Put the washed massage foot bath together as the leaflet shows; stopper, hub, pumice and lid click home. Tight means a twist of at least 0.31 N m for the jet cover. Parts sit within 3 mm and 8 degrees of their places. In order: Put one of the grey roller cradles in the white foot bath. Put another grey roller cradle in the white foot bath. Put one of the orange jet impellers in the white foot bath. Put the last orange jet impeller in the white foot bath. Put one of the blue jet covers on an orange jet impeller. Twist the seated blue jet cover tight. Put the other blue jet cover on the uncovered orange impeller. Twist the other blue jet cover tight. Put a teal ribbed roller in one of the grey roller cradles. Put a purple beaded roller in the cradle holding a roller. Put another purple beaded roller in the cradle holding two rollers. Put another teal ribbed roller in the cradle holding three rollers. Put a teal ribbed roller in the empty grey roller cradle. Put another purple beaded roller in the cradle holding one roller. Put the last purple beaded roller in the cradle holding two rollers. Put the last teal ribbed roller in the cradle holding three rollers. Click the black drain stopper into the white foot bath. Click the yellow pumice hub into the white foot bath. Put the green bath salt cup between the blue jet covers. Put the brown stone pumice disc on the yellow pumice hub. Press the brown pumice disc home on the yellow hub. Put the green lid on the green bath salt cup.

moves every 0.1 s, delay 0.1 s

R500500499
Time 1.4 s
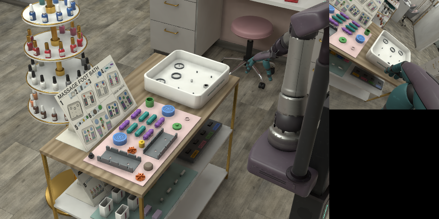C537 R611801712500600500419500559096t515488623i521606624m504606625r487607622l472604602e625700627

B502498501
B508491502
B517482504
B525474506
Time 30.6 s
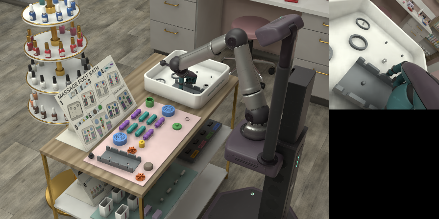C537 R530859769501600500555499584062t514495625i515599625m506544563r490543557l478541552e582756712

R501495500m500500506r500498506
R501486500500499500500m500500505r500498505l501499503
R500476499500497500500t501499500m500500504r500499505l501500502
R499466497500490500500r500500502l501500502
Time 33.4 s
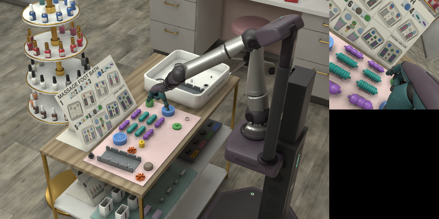C537 R493843708501600501415500552070t515488623i515603624m506544574r490540566l479539560e595747694

R480500462499474501500e485509524
R480501461500474500500
R479501461500474500500
R479501461500474500500
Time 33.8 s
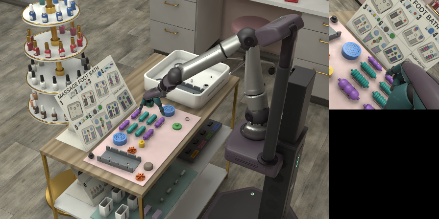C537 R486843696500600500403500526070t515488623i515603624m506544574r490540566l479539560e590749701

R479501461499474501500
R479501461499474501500
R480502461499474501500
R480502462499474500500e466529530
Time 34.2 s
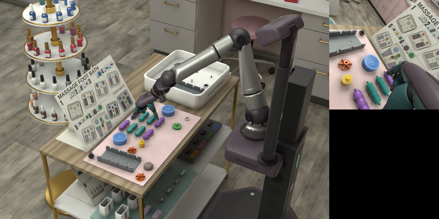C537 R478844683500600501400500497070t515488623i515603624m506544574r490540566l479539560e583755710

R480503462500474500500e463533528
R479503462500474500500e460536525
R479504461499474501500e459538520
R479504461499474501500e458539515
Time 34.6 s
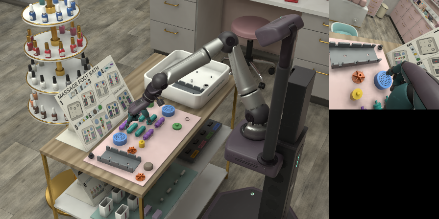C537 R471845671501600501405501469070t515488623i515603624m506544574r490540566l479539560e571764719

R480505462499474500500e457541510
R480505462500475500500e456542504
R480506462500475500500
R480508462500474501500
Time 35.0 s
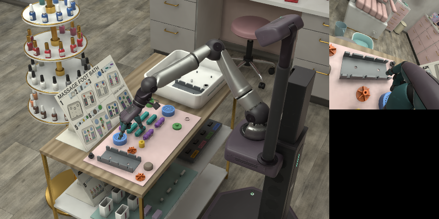C537 R463847659501600500418501443070t515488623i515603624m506544574r490540566l479539560e558777723

R480510463499474501500
R481512464499474500500
R482515466499476500500
R486517472500479500500
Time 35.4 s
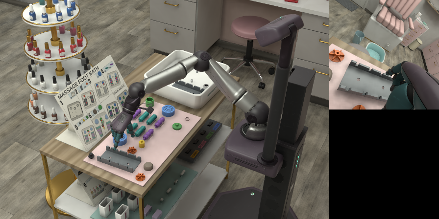C537 R456850647500600500438500422070t515488623i515603624m506544574r490540566l479539560e544791720

R491518480500483500500
R495513489
hold
R500502498500498501500
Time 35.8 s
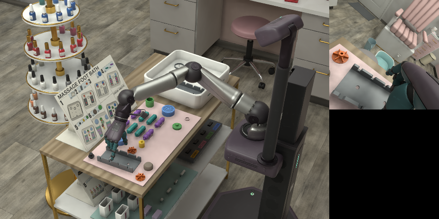C537 R452855640501600500455501411070t515488623i515603624m506544574r490540566l479539560e535800714

R501500500
hold
hold
hold
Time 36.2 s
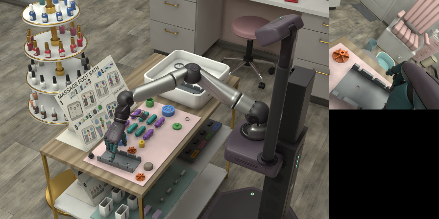C537 R452856639500600500456500410070t515488623i515603624m506544574r490540566l479539560e535801714

hold
hold
R502498501
hold
hold
R501499501
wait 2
R502508501
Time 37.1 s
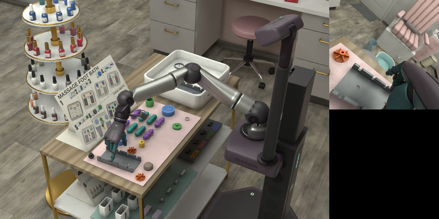C537 R452856639500600500456500410070t515488623i515603624m506544574r490540566l479539560e535801714

R502517501
R502524501
R501523500e496515503
R501516500e497512502
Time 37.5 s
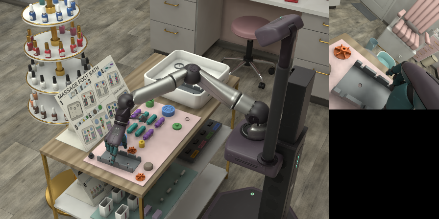C537 R452861640500600500456500410070t515488623i515603624m506544574r490540566l479539560e534803715

hold
R501502500
hold
hold
hold
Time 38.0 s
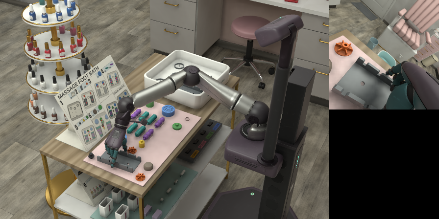C537 R452864639500600500456500410070t515488623i515603624m506544574r490540566l479539560e534805715

Rt499509501i500495501
hold
Ri500496500
Rt500503500i500505499
Rt501509502i500498501m500500499r500500499l500500499
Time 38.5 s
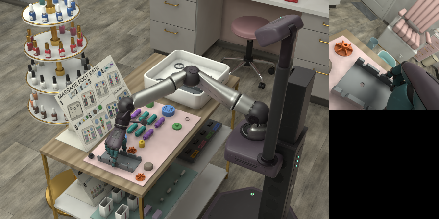C537 R452864639500600500456500410059t515496624i515596627m506544574r490540566l479539560e534805715

Rt501517502i501489502m500500497r500500497l500500497
R502497501t501522501i501480502
R502486502500502500500t501522501m500500497r500500497l501500497
R504474506500505500500m500500497r500500497
